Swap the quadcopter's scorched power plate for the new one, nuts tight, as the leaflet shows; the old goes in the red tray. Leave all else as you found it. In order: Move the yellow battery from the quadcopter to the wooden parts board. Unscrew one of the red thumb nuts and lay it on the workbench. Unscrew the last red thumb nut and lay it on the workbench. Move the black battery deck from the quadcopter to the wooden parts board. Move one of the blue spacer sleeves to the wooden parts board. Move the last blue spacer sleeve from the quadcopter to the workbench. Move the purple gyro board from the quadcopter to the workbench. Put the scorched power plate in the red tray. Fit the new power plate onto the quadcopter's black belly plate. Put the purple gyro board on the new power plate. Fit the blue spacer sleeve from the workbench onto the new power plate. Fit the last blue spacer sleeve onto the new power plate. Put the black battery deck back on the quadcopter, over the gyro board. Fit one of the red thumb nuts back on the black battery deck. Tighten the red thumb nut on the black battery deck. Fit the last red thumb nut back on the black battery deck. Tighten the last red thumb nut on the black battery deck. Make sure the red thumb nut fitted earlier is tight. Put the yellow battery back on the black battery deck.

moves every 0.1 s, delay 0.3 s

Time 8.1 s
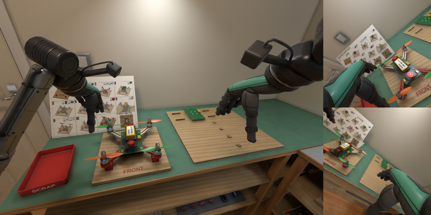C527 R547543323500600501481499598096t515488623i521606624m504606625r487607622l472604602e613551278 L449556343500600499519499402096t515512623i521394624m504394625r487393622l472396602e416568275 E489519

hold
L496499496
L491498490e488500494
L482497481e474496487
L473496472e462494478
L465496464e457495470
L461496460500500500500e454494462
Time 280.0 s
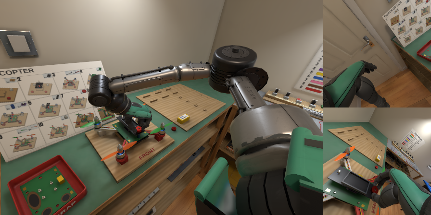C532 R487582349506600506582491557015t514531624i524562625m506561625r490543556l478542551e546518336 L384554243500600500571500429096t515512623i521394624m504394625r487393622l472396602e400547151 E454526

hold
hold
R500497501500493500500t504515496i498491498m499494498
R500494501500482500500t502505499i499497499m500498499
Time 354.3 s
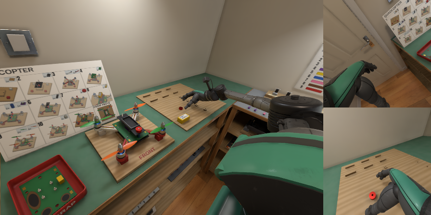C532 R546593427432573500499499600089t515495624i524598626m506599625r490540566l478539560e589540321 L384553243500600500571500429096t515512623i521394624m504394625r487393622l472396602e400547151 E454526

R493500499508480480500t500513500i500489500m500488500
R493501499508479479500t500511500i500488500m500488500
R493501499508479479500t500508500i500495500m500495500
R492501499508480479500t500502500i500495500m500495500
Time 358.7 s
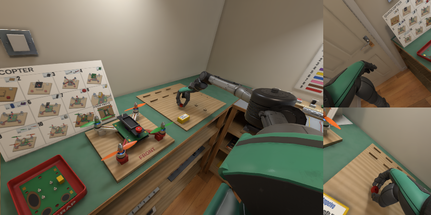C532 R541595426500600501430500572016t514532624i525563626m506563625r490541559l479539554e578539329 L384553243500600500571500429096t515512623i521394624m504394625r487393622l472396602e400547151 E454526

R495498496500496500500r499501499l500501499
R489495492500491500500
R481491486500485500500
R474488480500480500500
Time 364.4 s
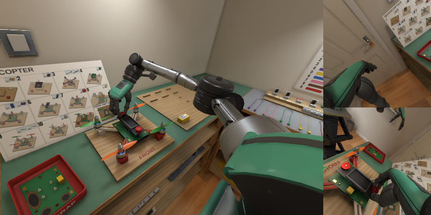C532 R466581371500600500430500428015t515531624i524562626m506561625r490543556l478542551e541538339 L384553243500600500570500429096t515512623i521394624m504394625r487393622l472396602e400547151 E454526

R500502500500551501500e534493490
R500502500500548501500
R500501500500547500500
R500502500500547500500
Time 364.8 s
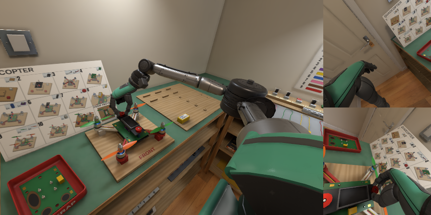C532 R466581371501600500400501497015t515531624i524562626m506561625r490543556l478542551e562537336 L384553243500600500571500429096t515512623i521394624m504394625r487393622l472396602e399547151 E454526

R500502500500548499500
R500502500500551499500
R500502501500554499500e472494509
R500502501500555499500
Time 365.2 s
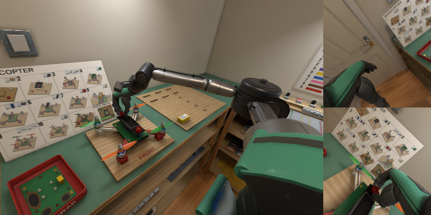C532 R466581371499600499420500561015t512532624i524562626m506562625r490543556l478542551e568535334 L384553243500600500571500429096t515512623i521394624m504394625r487393622l472396602e400547151 E454526

R500502501500555498500
R500502501500555498500e451494507
R500502501500554498500
R500502501500554498500
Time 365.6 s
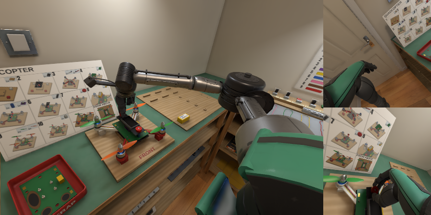C532 R466581371498600499485501599015t512532624i524562626m506562625r490543556l478542551e559533337 L384553243500600500571500429096t515512623i521394624m504394625r487393622l472396602e400547151 E454526

R500503501499552498500t507522492i498487495m500495498e451496498
R500503501499546498500e458487495
R500502500500536498500e467486494
R500502500500526498500e476489494
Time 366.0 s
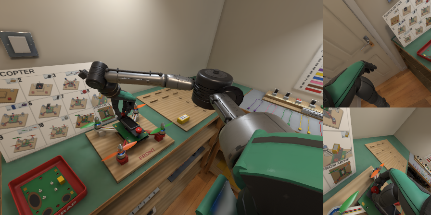C532 R466582371498600500559501581015t513531624i524561626m506561625r490543556l478542551e539533339 L383554243500600500571500429096t515512623i521394624m504394625r487393622l472396602e400547151 E454526

R500502501499516499500
R500502501499508500500
hold
Rt508522493i498486495
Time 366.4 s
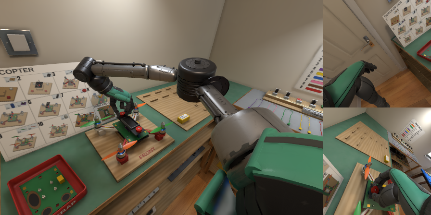C532 R466581371500600500589500545015t513531624i524562625m506562625r490543556l478542551e525527337 L384553243500600500571500429096t515512623i521394624m504394625r487393622l472396602e400547151 E454526

hold
R500499501500496499500t505512497i498492498m500497499e501493499
R500494501500489500500t500501500i499499500m500499500e506489500
R500492501500477500500t499499500i499501500m500501500e518487501
R500493501500461501500i500501500m500502500e532488503
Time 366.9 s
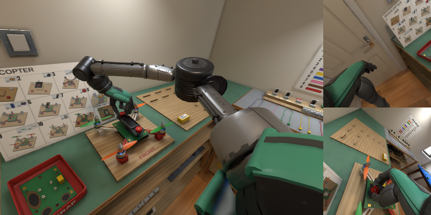C532 R466581371499600500591501541015t513531624i525562625m506562625r490543556l478542551e524527336 L384553243500600500570500429096t515512623i521394624m504394625r487393622l472396602e400547151 E454526

R500497500499449500500t500499499i500502499m500502499
R501500499500445500500t500497500i500505500m500504500r500500501l500500501
R501500499500444501500t501494500i500506500m500505500r500498504l501498503
R501499499500444501500t502495500r500499503l501497504e553506496
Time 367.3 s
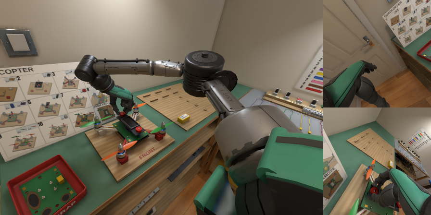C532 R466579371499600500573500569018t513530624i524563626m506563625r490543556l478542551e531522337 L384553243500600500570500429096t515512623i521394624m504394625r487393622l472396602e400547151 E454526

R501499500500445501500r500498506l500499504
R501499500500445501500t501499500r500500504l500500502
R501500500500446501500r500500504l500500502
R501500500500449502500r500500502
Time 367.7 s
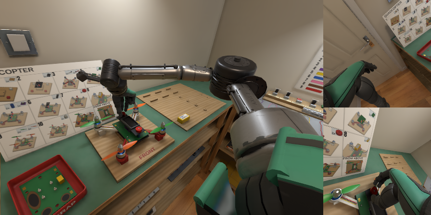C532 R466579371500600500500500600028t514525624i524569626m506568625r490541559l478540554e551524337 L384553243500600500570500429096t515512623i521394624m504394625r487393622l472396602e400547151 E454526

R501500501499451502500r500500502l501500502e517506496
R500500501499453501500r500500502
R500499501500454502500r500500502l501500502
R500500501499453501500r500499501
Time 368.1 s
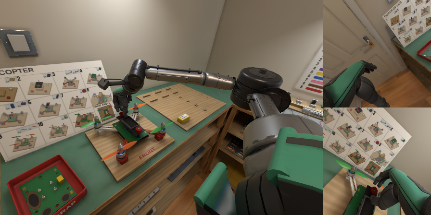C532 R466579371501600500430500571030t515524624i524569626m506569625r490541564l478540557e567529334 L384553243500600500570500429096t515512623i521394624m504394625r487393622l472396602e400547151 E454526

R500499501499452501500
R499500501499451501500l500499501
R499500500499448501500
R499500500499445501500
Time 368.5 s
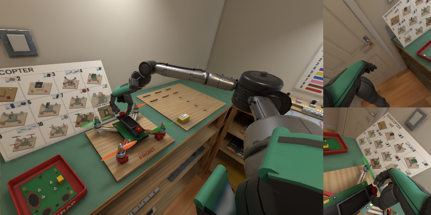C532 R467579371501600501401501510030t515524624i524569626m506569625r490541566l479540559e566531334 L384553243500600500571500429096t515512623i521394624m504394625r487393622l472396602e400547151 E454526

R499500499499444501500e439502505
R499502499499451500500
R500504499499465500500
R500505499500480499500
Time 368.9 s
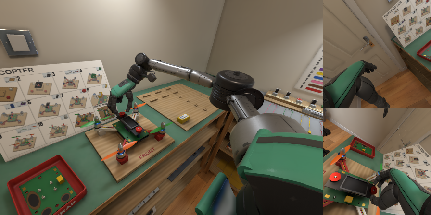C532 R466579371500600501421500439030t515524624i524570626m506569625r490540566l479539560e549533338 L384553243500600500571500429096t515512623i521394624m504394625r487393622l472396602e400547151 E454526

R501504499500491499500
hold
R501500500
R501500500
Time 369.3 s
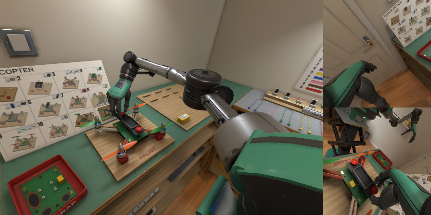C532 R466581371499600499463499407030t515524624i524570626m506569625r490540566l478539560e531534338 L384553243500600500571500429096t515512623i521394624m504394625r487393622l472396602e400547151 E454526

Rt500505500i500495500m500496500
Rt500510500
Rt500504500i500494500m500496500
Rt501499500i500495500m500496500
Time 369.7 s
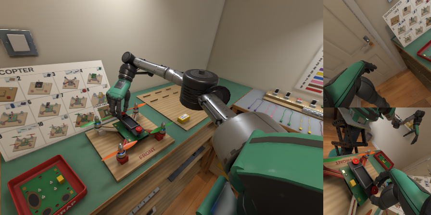C532 R466581371499600499465499406029t515524624i523569625m506569625r490540566l478539560e530534338 L384553243500600500570500429096t515512623i521394624m504394625r487393622l472396602e400547151 E454526

Rt501498500i500498500m500496501
Ri500500499m500496500
Rt501508498i499495498m500499499l500500499
Rt502517496i499491498m500496497r500500497l501500498
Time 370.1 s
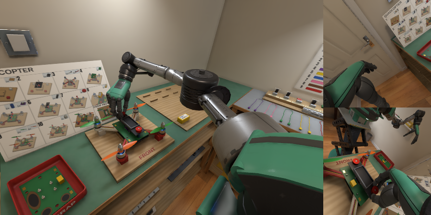C532 R466581371500600499465499406020t515528624i524563626m506563625r490540566l478539560e530534338 L384553243500600500571500429096t515512623i521394624m504394625r487393622l472396602e400547151 E454526

Rt502519494i499490497m500494496l501501497
Rt502517495r500500497
R500499500500503500500t502518494i498489496m500493497r500500497l501501497
R501499500500509500500r500500497
R501499500500518500500i498488496r500500497l500500498e523497503
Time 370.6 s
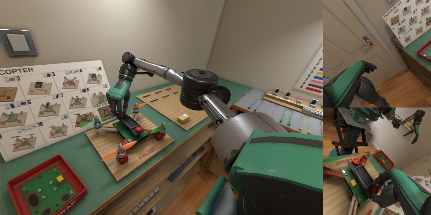C532 R466581371500600499465499406016t515530624i524562626m506561624r490540564l479539558e530534338 L384553243500600500571500429096t515512623i521394624m504394625r487393622l472396602e400547151 E454526

R501499500501528500500t504519494m499492497r500501497l500500498
R501499500501538500500t504520494l500500498
R501499500500547500500r500501497l500501498
R501499500500552500500i497487496l500501498e553494493
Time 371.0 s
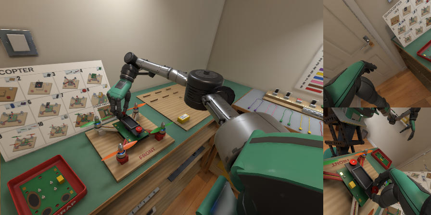C532 R466581371500600499453499412016t514531624i524562625m506561624r490540560l479540555e535534339 L384553243500600500570500429096t515512623i521394624m504394625r487393622l472396602e400547151 E454526

R501499500500554500500r500501498
R501499500500553500500
R501499500500549501500
R500499500501546501500t504520493r499502499l500501499
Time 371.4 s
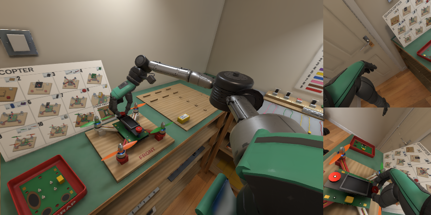C532 R466581371501600500409501457015t514531624i524562625m506561624r490541557l478541552e555533337 L384553243500600500570500429096t515512623i521394624m504394625r487393622l472396602e400547151 E454526

R500499500501545500500
R500499499500545499500
R500500499500547499500e492491503
R499500500500551499500
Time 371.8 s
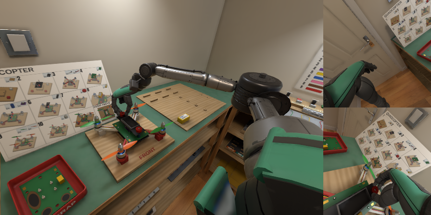C532 R467581371500600499404500528015t514531624i524562626m505561624r490542556l478541551e568531334 L384553243500600500570500429096t515512623i521394624m504394625r487393622l472396602e400547151 E454526

R499500500501553499500t507519494i498486495
R499500500501554499500e460487510
R499500500500554499500
R499500500500554498500
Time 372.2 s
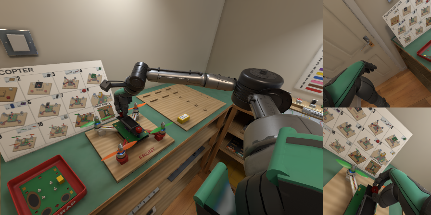C532 R467581371499600499444501583015t513531624i524562626m505561624r490543556l478542550e565528334 L384553243500600500571500429096t515512623i521394624m504394625r487393622l472396602e400547151 E454526

R499500500500554498500t505521493m500494498e447494503
R499500501500554498500
R499500501499550498500e452499497
R499500500499544498500e459492493
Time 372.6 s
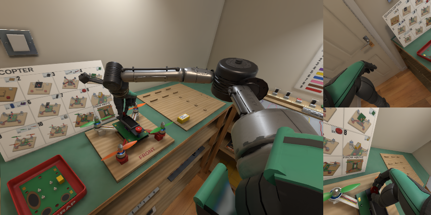C532 R467581371498600499519501598015t514530624i524561625m505560624r490543556l478542550e548524338 L384553243500600500571500429096t515512623i521394624m504394625r487393622l472396602e400547151 E454526

R499500500500534499500e466488492
R499500501500524499500
R499500501499514499500
R499500501499506500500
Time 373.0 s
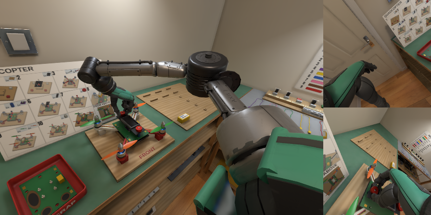C532 R467581371499600500579501562015t513530624i524561625m506560625r490543556l478542550e529522337 L384553243500600500570500429096t515512623i521394624m504394625r487393622l472396602e400547151 E454526

hold
Rt507521493
Rt507520493
R499498501500495500500t503510498i499494498m500497499
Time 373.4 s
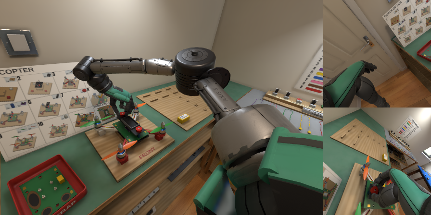C532 R467581371500600500591500541015t513530624i524561625m506560625r490543556l478542550e523521335 L384553243500600500571500429096t515512623i521394624m504394625r487393622l472396602e400547151 E454526

R499494501500487500500t499500500i499500500m500501500
R499493501500473500500t499499500i500501500e519490503
R500495501500457500500t500499500i500501500m500502500e533487502
R501499499499448500500t500497500i500503500m500502500
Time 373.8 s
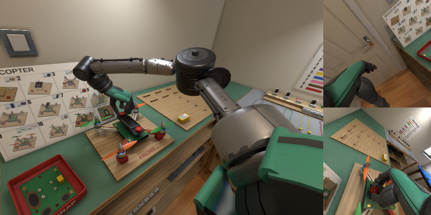C532 R467581371500600500590500543016t514530624i524561625m506561625r490543556l478542550e524521335 L384553243500600500571500429096t515512623i521394624m504394625r487393622l472396602e400547151 E454526

R501501499499445501500t501494500i500507500m500507500r500499502l500499501
R500499500500445501500r500498506l501498505e554504500
R501500499500445501500t501498500m501505500r500499504l500498504
R501499499500445501500t501500500r501497504l501499506
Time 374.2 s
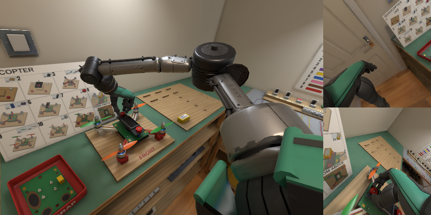C532 R467579371500600500554500584019t513528624i524563626m505563625r490543556l478542550e536518336 L384553243500600500570500429096t515512623i521394624m504394625r487393622l472396602e400547151 E454526

R501499500500444501500r501498504e545516493
R501500500500447501500l501499504
R500500500500451502500r500500502l500500502
R500500501499453502500r499500502
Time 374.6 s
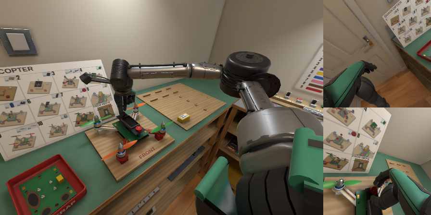C532 R467579371500600499476501597030t514524624i524569625m506569625r490541561l478540555e557521335 L384553242500600500570500429096t515512623i521394624m504394625r487393622l472396602e400547151 E454526

R501499502499455501500l500500501
R501499502500456501500r500501501
R500500501499454501500r500501501
R500500501499452501500e478511508
